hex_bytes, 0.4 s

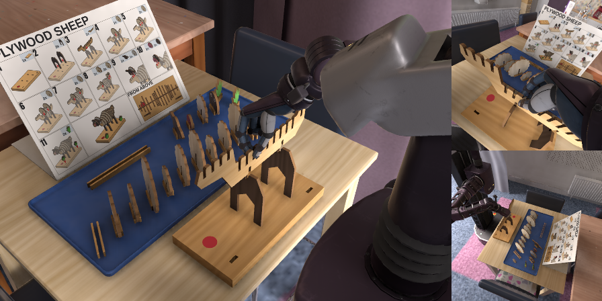R 49 527 617, -14 92 -36, -83 9 55, 1, tips 13 33 104, 19 47 103, 3 46 101, -8 34 55, -18 33 50. Base. Camera 712, 0 65 76, 100 0 0

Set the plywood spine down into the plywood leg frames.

79381B905800800800FE2800800800800800800800800800800800800800800800800800800
